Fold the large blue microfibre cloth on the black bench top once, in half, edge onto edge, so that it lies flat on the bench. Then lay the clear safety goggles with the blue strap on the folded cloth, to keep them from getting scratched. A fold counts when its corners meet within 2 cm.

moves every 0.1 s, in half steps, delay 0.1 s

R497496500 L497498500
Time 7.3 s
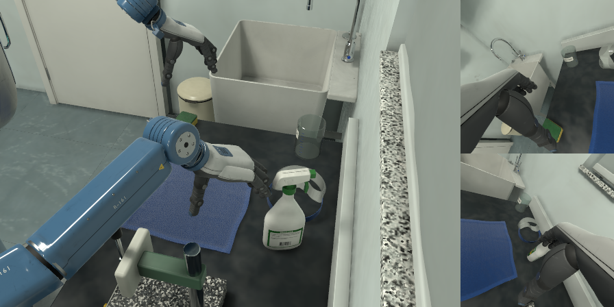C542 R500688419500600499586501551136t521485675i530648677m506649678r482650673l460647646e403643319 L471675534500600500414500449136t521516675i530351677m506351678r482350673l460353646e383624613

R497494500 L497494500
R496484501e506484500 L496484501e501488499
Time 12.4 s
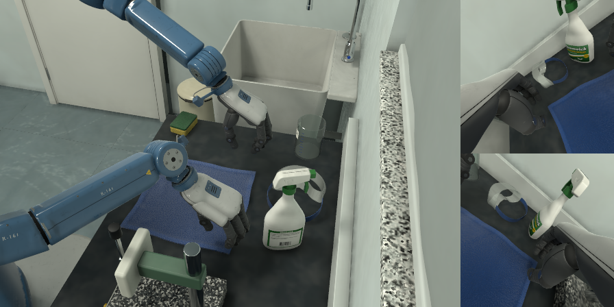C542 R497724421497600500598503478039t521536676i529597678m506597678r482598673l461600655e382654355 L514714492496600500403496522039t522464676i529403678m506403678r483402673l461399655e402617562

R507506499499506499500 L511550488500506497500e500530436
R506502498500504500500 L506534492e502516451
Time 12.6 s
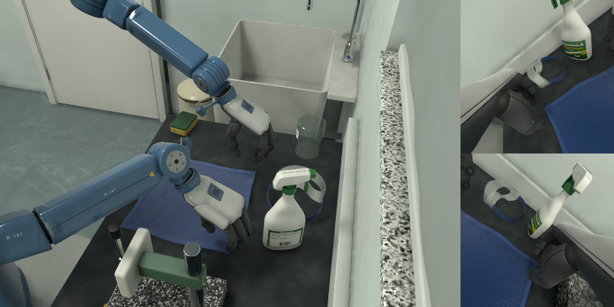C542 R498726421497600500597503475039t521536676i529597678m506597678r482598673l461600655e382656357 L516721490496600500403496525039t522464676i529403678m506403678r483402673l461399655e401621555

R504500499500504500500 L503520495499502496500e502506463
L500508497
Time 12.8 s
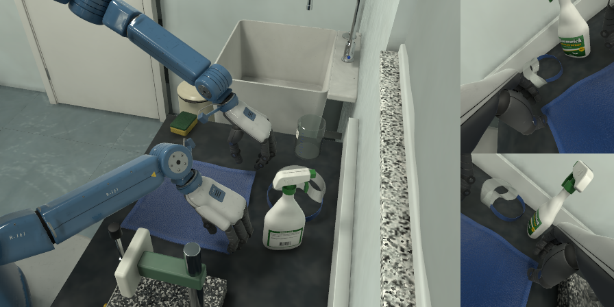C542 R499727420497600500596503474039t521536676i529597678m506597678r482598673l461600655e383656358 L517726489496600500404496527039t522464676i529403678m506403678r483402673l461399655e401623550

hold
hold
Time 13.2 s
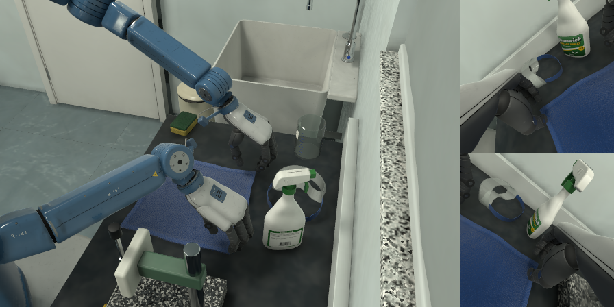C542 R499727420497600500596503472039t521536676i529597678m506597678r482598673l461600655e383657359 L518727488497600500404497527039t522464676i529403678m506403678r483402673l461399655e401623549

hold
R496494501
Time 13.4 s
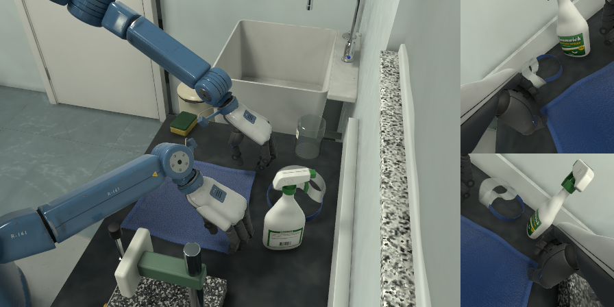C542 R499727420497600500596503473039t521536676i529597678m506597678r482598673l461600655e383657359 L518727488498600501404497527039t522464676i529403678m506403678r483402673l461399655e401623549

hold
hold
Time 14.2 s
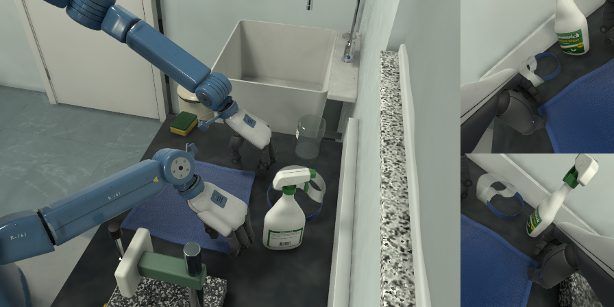C542 R500731418497600500596503473040t521536676i529597678m506597678r482598673l461600655e383657359 L518731488497600501404497528039t522464676i529403678m506403678r483402673l461399655e401625545

R496516498500500497500 L496518501
R496508501
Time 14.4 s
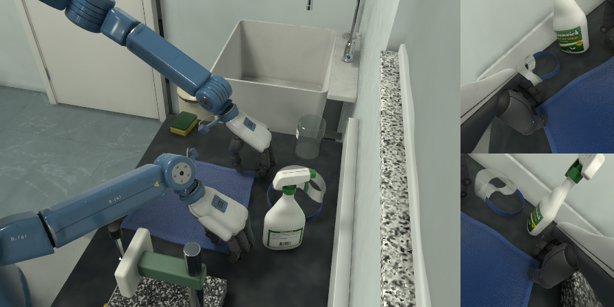C542 R500734417497600500596503473040t521536676i529597678m506597678r482598673l461600655e382657359 L518734487497600501404497528039t522464676i529403678m506403678r483402673l461399655e401625543

hold
L496496501
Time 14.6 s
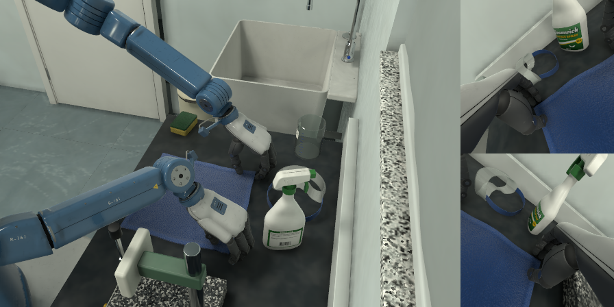C542 R500735418498600501596502473039t521536676i529597678m506597678r482598673l461600655e381657359 L518735487497600500404497527039t522464676i529403678m506403678r483402673l461399655e401626541

hold
Rt500499500
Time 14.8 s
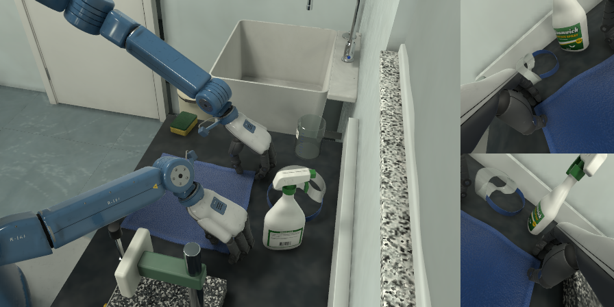C542 R500735418498600500596502473039t521536676i529597678m506597678r482598673l461600655e381657359 L518735487497600501404497527039t522464676i529403678m506403678r483402673l461399655e401626541

Rt500499501
L494494500
Rt500499501 L493494501
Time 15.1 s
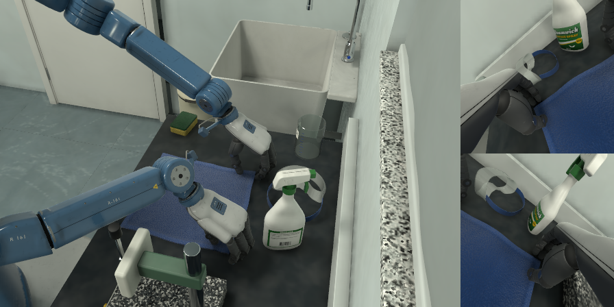C542 R500735418498600501596502473039t521536677i529597678m506597678r482598673l461600655e381657359 L518735487498600501404497527039t522464676i529403678m506403678r483402673l461399655e400626541

Rt500498500 L493494501
hold
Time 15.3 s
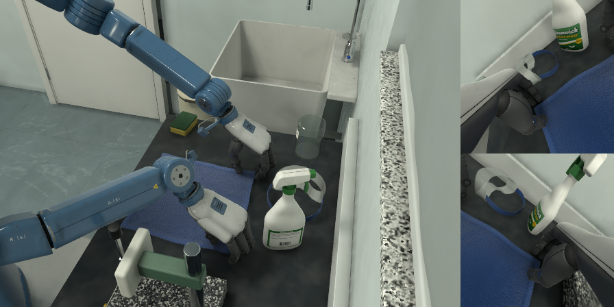C542 R500735418498600500596502473040t521536677i529597678m506597678r482598673l461600655e381657359 L517735487498600501404498527039t522464676i529403678m506403678r483402673l461399655e400626542

hold
L496496501
R499500501
R499502501 L496500501
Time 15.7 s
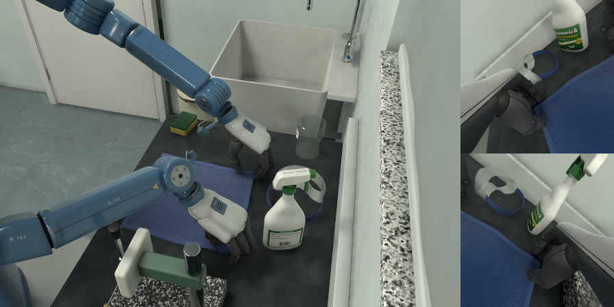C542 R500735418498600500596502473040t521535677i529597678m506597678r482598673l461600655e381657359 L517735487498600501404497527039t522464676i529403678m506403678r483402673l461399655e400626542

R497504500 L496502501
R497504500
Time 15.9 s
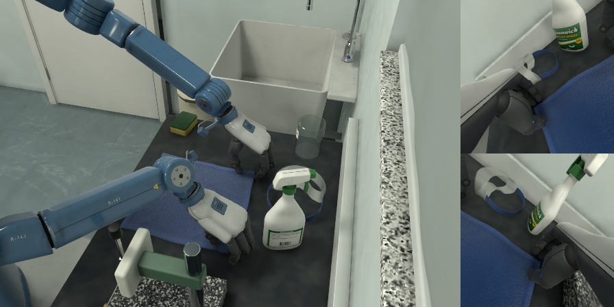C542 R500735418498600500596502473041t521535677i529597678m506597678r482598673l461600655e382657360 L517735488497600501404497527039t522464676i529403678m506403678r483402673l461399655e400626542

hold
hold
R494504502t500502500i500498500m500497500r500498500l500497500 L493498501t500499500i500502500m500502500r500502500l500502500
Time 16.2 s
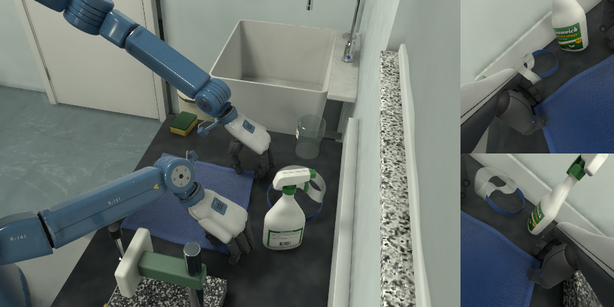C542 R500735418497600501596503473041t521535677i529597678m506597678r482598673l461600655e382657360 L517735488497600501404497527039t522464676i529403678m506403678r483402673l461399655e400626541

R491504502t500505500i500496500m500495500r500495500l500495500 L490498501t500496500i500504500m500505500r500505500l500505500
R489504502m500495500r500495500l500495500 L489498502i500504500m500505500l500505500
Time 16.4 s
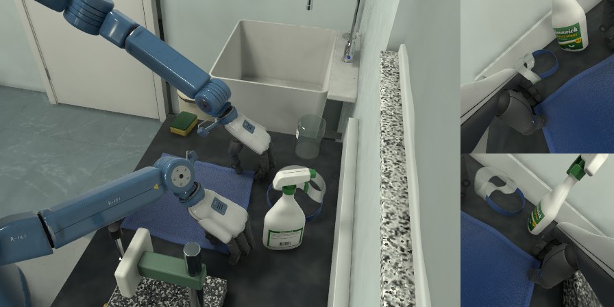C542 R500735418497600501596503473039t521536677i529596678m506595678r482597673l461599655e381657360 L517735488498600501404497527037t522463676i529405678m506404678r483403673l461400655e400626542

R489504502t500504500i500496500m500495500r500495500l500495500 L490498504i500504500m500505500r500505500l500505500
R491504502t500504500i500496500m500495500r500495500l500494500 L491498502t500497500i500504500m500505500r500505500l500505500
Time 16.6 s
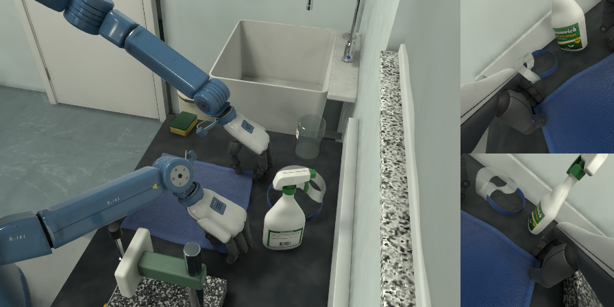C542 R499735418497600501596503473032t521540676i529593678m506592678r482593673l461595655e381657360 L516735488498600501404497527031t522460676i529407678m506408678r483407673l461404655e400627544

R491504502t501503500i500496500m500495500r500495500l500494500 L491498502i500504500m500505500r500505500l500505500
R490504501t501503500i500496500m500495500r500495500l500494500 L490500504t500498501i500505500m500505500r500505500l500505500
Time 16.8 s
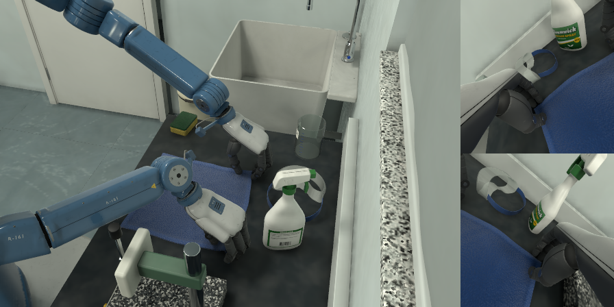C542 R498735418498600501596503473028t520541676i529592678m506590678r482591673l461592655e381657360 L516735488498600501404498528028t522459676i529409678m506410678r483409673l461406655e399627544

R490504501t501503500i500496500m500495500r500495500l500494500 L490498504t500498501i500505500m500505500r500505500l500505500
R490504501t501503501i500495500m500495500r500495500l500494500 L489498502t500498501i500505500m500505500r500505500l500505500
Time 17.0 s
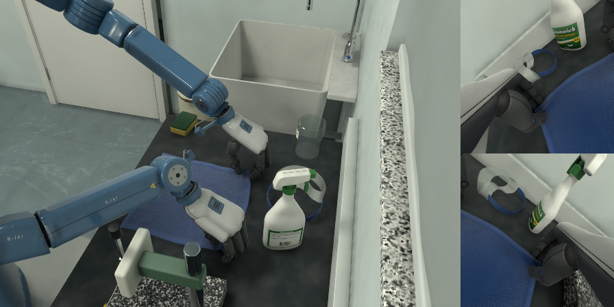C542 R498735418498600501596503473022t521544676i529589678m506586678r482587673l461587655e380657360 L515735488498600501404497527021t522455676i529413678m506414678r483413673l461410655e399627546

R489504502t500503501i500495500m500495500r500495500l500494500 L489500502t500496500i500505500m500505500r500505500l500505500
R489504502t500503501i500495500m500495500r500495500l500494500 L491500502t500495500i500505500m500505500r500505500l500505500
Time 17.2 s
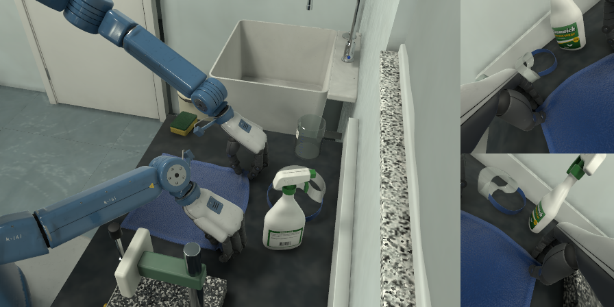C542 R497735418498600501596502473018t521546676i529586678m506583678r482584673l460584655e379657360 L514735488498600501404497527017t522454677i529415678m506417678r483416673l461413655e399628546

R490506504t500504500i500495500m500495500r500495500l501494500 L491500502t500496500i500505500m500505500r500505500l500505500
R491506502t500504500i500495500m500494500r500495500l501494500e504500499 L491500502t500496500i500505500m500505500r500505500l500505500
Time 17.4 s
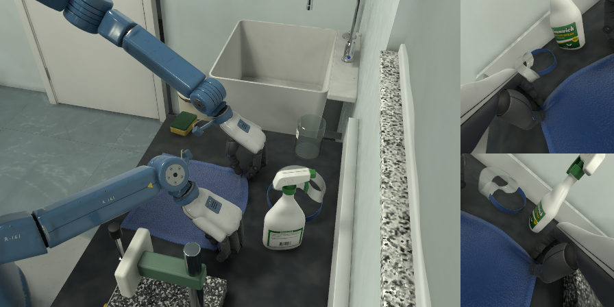C542 R496735419498600501596502473009t521550676i529582678m506579678r482580673l460579655e379658360 L514735488498600501404497527009t522451677i529419678m506421678r483420673l461417655e398628547

R490504501t500504500i500495500m500494500r500495500l500494500 L491500502t500496500i500506500m500506500r500505500l500505500
Rt500504501i500495500m500494500r500495500 Lt500496500i500506500m500506500r500505500l500505500
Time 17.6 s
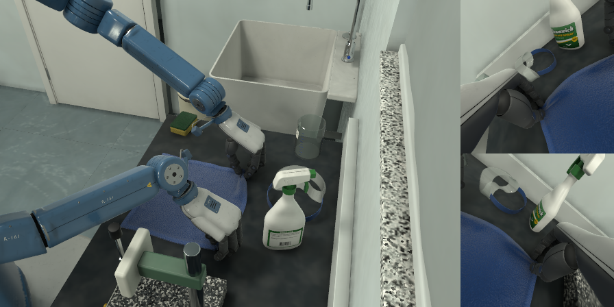C542 R496735419498600500596502473005t521552676i529580678m506577678r482578673l461577655e379657359 L513735489498600501404497527005t522448676i529421678m506423678r483422673l461419655e398628548

R493504501t500504500i500494500m500494499r500495500 L491498502t500496500i500506499m500506499r500505500l500505500
R484494503t500500499i500493500r500495500 L486488505t500494500i500507499r500505500l501505500
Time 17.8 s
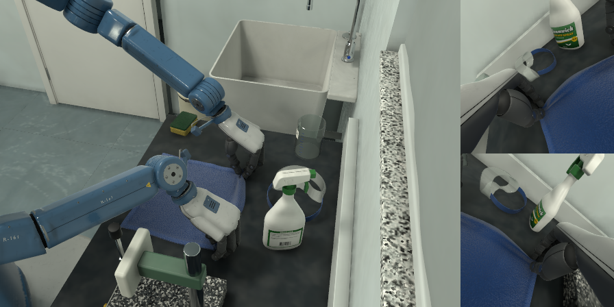C542 R496735419498600500596502473001t521554677i530578679m506574680r482574673l460573655e379657359 L513735489498600501404498527000t522447677i530424679m506427679r482426673l460423655e397628549

R474482507t500500499i500491498m500497498 L477478507t500497499i500504499m500502499r500503500e495496534
R467466511t500509498i500495498m500496498 L468462509t500492497i500506498m500504498e493492552
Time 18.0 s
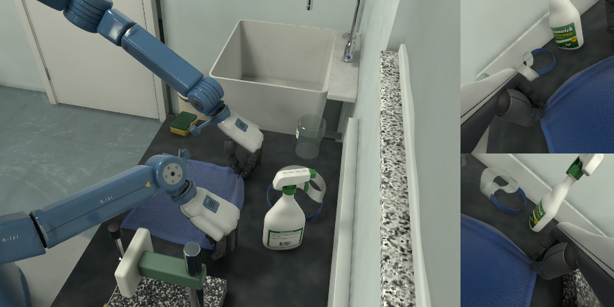C542 R495735419498600500596502473001t521552677i530576679m506573679r482571673l460573655e378657359 L512735489498600501404497527000t522447678i530425679m506428679r482429673l461426655e397629551

R461454510t501515497i500495498m500496498 L461454510t500486496i499508497m500505498
R465460509t501519495i499493497m500495498 L465460509t501483495i500505498m501506498
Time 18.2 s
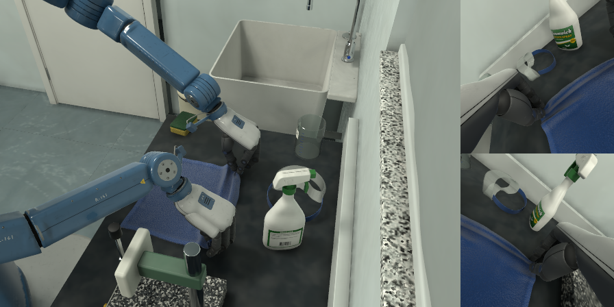C542 R490730420498600500596502473000t521552677i530575679m505572679r482570673l460573655e374656357 L508730490498600501404498527000t521447677i529432677m505429678r482430673l461427655e395628561

R476472506 L474472507
R490486504m501494497 L486484502
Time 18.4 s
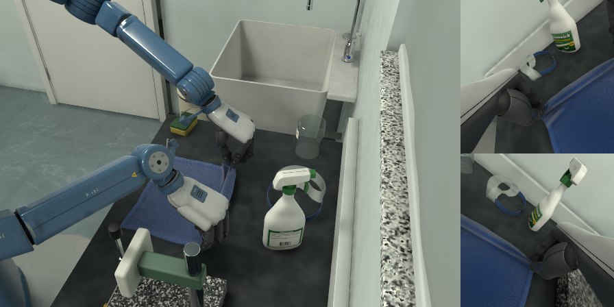C542 R487726421498600500596502473000t521554677i530575679m505573679r482570673l460573655e372656356 L505726491499600501404498527000t521446677i530433677m506429679r482430673l461428655e393628565

hold
hold
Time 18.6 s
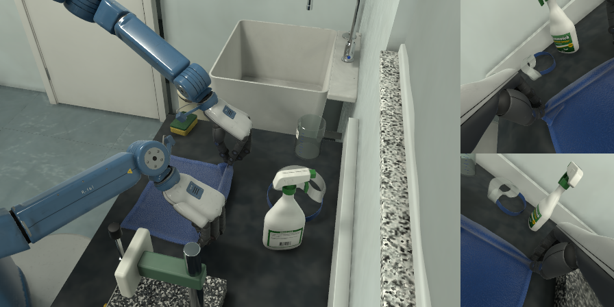C542 R486725422498600500596502473000t521554677i530576679m505573679r482570673l460573655e372656356 L504725491498600501404498527000t521446677i530433677m506429679r482430673l461428655e393628566

hold
hold
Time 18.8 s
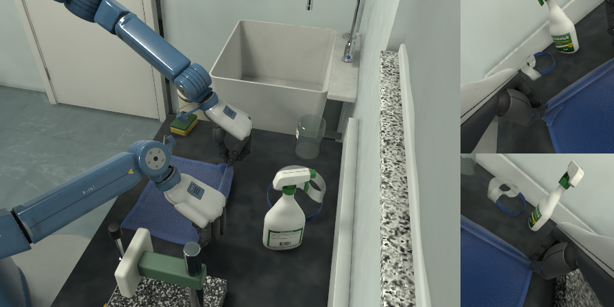C542 R487726421498600500596502473000t521554677i530576679m505573679r482570673l460573655e373656356 L504725491498600501404498527000t521446677i530433677m506429679r482430673l461428655e393628565

hold
hold
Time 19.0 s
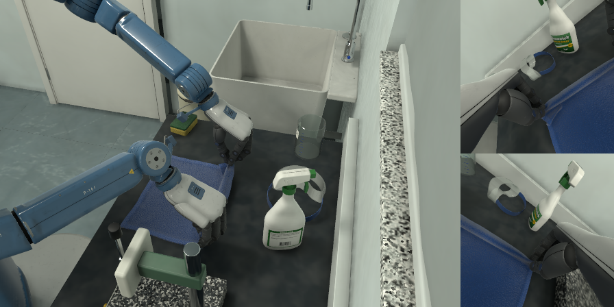C542 R487726421498600500596502473000t521554677i530576679m505573679r482570673l460573655e373656356 L504725491498600501404497527000t521446677i530433677m506429679r482430673l461428655e393628566

hold
hold
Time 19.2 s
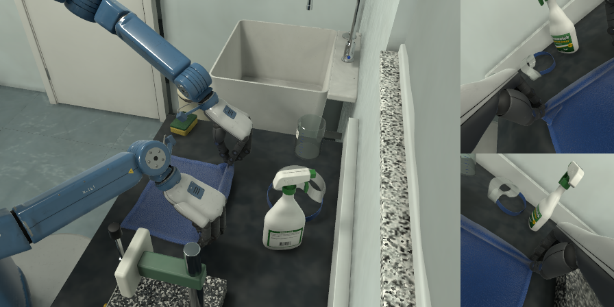C542 R486725422498600500596502473000t521554677i530576679m505573679r482570673l460573655e373656356 L504725491498600501404498527000t521446677i530433677m506429679r482430673l461428655e393628566

hold
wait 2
R483484505 L483484505
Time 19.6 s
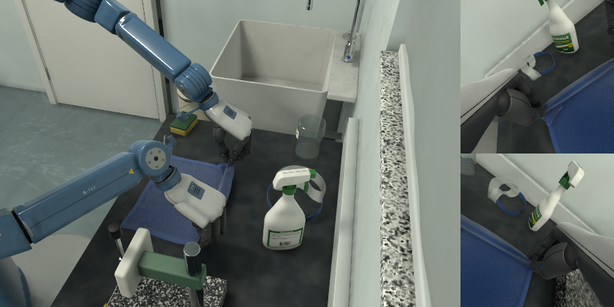C542 R487725421498600500596502473000t521554677i530576679m505573679r482570673l460573655e373656356 L504725491498600501404497527000t521446677i530433677m506429679r482430673l461428655e393628566

R465468509 L467470511
R448450517 L448452517
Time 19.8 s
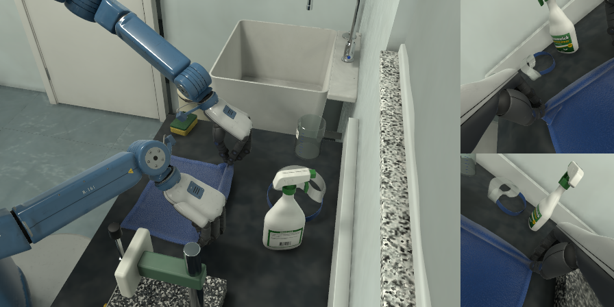C542 R485724422498600500596502473000t521554677i530576679m505573679r482570673l460573655e370656355 L502723492498600501404498527000t521446677i530433677m506429679r482430673l461428655e391628570

R432442523e474492491 L429440520e472488568
R419442526e468492491 L416440523e466486573
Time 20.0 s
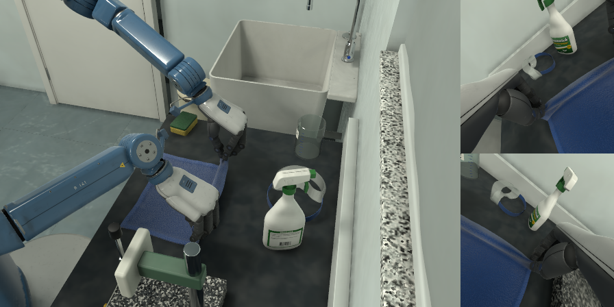C542 R479718424498600501596502473000t521554677i530576679m505573679r482570673l460573655e366655354 L496718494499600501404498527000t521446677i530433677m506429679r482430673l461428655e387627578

R410456529e458496497 L409456524e459492568
R406490530e449500505 L404492524e451508557
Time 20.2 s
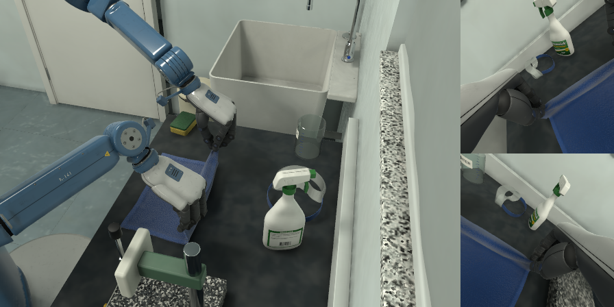C542 R472713426499600500596501473000t521554677i530576679m505573679r482570673l460573655e364654354 L490712496499600501404499527000t521446677i530433677m506429679r482430673l461428655e385626583

R408524528 L405526525e443520545
R412552524 L411554523e443528532
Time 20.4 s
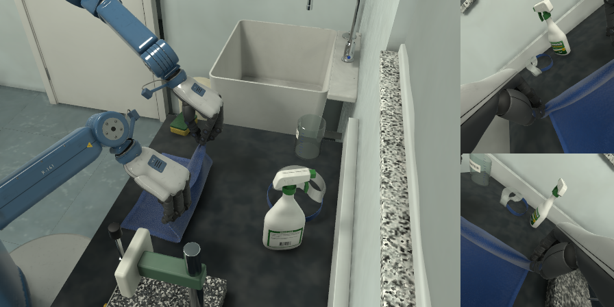C542 R460712430499600500596501473000t521554677i530576679m505573679r482570673l460572655e354653354 L477711499499600501404499527000t521446677i530433677m506429679r482430673l461428655e375629592

R418566525 L418566522e445530522
R424568522 L424570519
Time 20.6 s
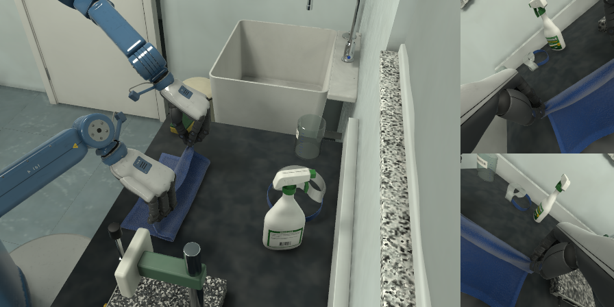C542 R453716432499600500596501473000t521554677i530576679m505573679r482570673l460572655e350653355 L470716501499600501404499527000t521446677i530433677m506429679r482430673l461428655e372631594

R432560520501500501500 L431562518
R447546515 L445546514
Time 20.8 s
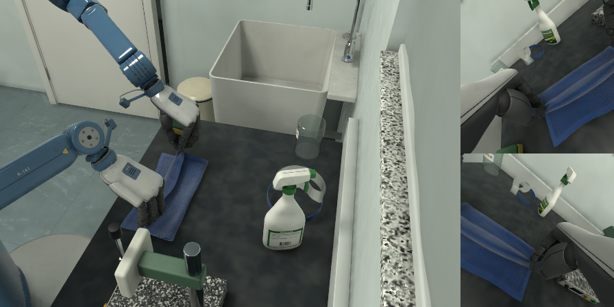C542 R445724435498600500596502473000t521554677i530576679m505573679r482570673l460572655e343653357 L462724503498600501404498527000t521446677i530433677m506429679r482430673l461428655e366634596

R463530509 L461530510
R480512504 L480514504500500503500
